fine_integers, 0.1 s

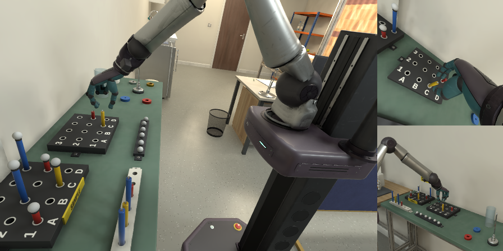R 629 -167 967, 0 0 -100, 100 -1 0, 30, tips 16 25 124, 23 69 125, 5 71 124, -10 40 66, -22 39 59. Base. Camera 455 516 1283, -17 -87 -47, -98 11 15
62924,-16706,96695,-22298,-22116,-72,2996,1561,2505,12438,2284,6903,12461,465,7097,12415,-982,4031,6637,-2157,3936,5931,0,0,0

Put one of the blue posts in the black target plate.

61152,-12065,98632,-22298,-22102,-58,2924,1542,2423,12443,2308,6786,12488,630,6861,12472,-983,4032,6646,-2138,3936,5916,-9,11,-1
